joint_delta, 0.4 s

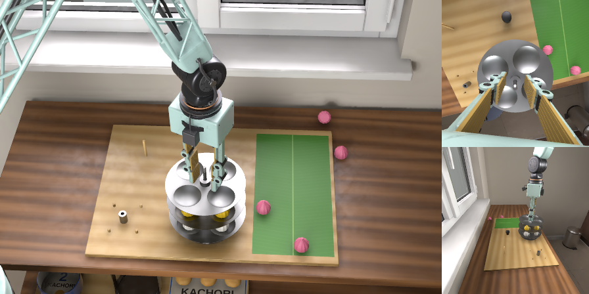R joints 52 36 123 0 20 -30, 414 -493 189, 0 0 -100, -38 -92 0, 46. Torso joints 228. Base. Camera -663 -647 1509, 66 7 -75, 8 -100 -2

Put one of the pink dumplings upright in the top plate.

R492484473500542532508 B500500500
